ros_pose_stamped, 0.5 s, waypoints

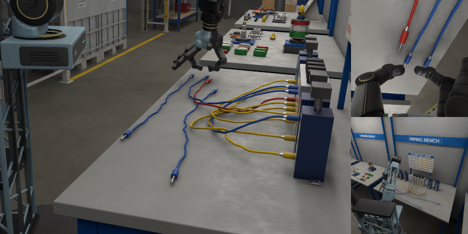R 644 340 879, -1 20 -98, -99 16 4, 21, tips 0 -23 158, 30 125 157, 0 21 160, -30 125 157. Base. Camera 368 -1426 1293, 9 94 -33, 100 -8 4
pose: {position: {x: 0.6443, y: 0.3403, z: 0.8790}, orientation: {x: -0.645, y: 0.758, z: 0.080, w: 0.061}}
gripper: {position: 0.0211}
thumb: {thumb_x: 0.0000, thumb_y: -0.0231, thumb_z: 0.1578}
index: {index_x: 0.0303, index_y: 0.1248, index_z: 0.1567}
middle: {middle_x: 0.0000, middle_y: 0.0214, middle_z: 0.1603}
ring: {ring_x: -0.0303, ring_y: 0.1248, ring_z: 0.1566}
base: {forward: 0.0000, left: 0.0000, turn_left: 0.000}

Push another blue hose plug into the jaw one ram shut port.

pose: {position: {x: 0.6431, y: 0.3324, z: 0.8677}, orientation: {x: -0.643, y: 0.759, z: 0.081, w: 0.061}}
gripper: {position: 0.0208}
thumb: {thumb_x: 0.0000, thumb_y: -0.0234, thumb_z: 0.1578}
index: {index_x: 0.0303, index_y: 0.1241, index_z: 0.1572}
middle: {middle_x: 0.0000, middle_y: 0.0210, middle_z: 0.1599}
base: {forward: 0.0003, left: 0.0000, turn_left: 0.001}
